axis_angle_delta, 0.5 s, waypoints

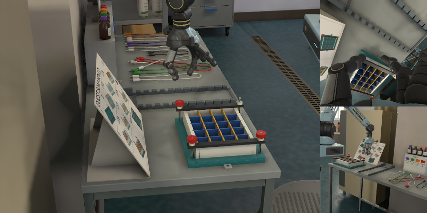R 646 175 1056, -3 -3 -100, -77 -64 4, 43, tips 0 -35 176, 30 123 159, 0 31 178, -30 123 159. Base. Camera 570 1829 1736, 9 -89 -44, -100 -9 -2

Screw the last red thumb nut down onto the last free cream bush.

position: -1.3 -14.9 0.1; rotation: -0.01 -0.01 1.00 31.6; gripper: 4.2; thumb: 0.0 0.0 0.0; index: 0.0 0.1 -0.1; middle: 0.0 0.1 0.0; ring: 0.0 0.2 -0.2
